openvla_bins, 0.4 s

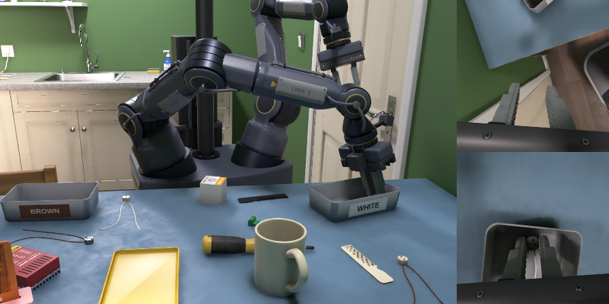R 335 93 960, 33 91 26, 56 4 -83, 15. L 315 -154 1102, 24 97 5, -91 21 36, 32. Base. Camera 1304, 0 -95 -30

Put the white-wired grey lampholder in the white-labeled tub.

128 129 129 128 128 128 0 128 128 128 128 128 128 74 128 128 128
